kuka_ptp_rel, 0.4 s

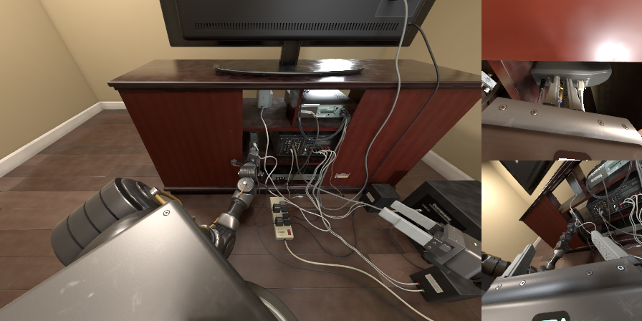R joints 37 26 -16 123 -62 -1 -85, 493 -47 488, 25 97 -7, 87 -25 -43, 110. L joints 18 1 18 85 19 -18 67, 667 513 255, 81 58 -12, 24 -13 96, 11. Torso joints 226. Head 45 41. Camera 110 59 812, 53 53 -66, 70 -71 0

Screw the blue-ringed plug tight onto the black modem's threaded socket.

L: PTP_REL {A1 0.05, A2 -0.03, A3 0.06, A4 -0.01, A5 -0.01, A6 -0.22, A7 -0.07}
L: GRIP(21.1)
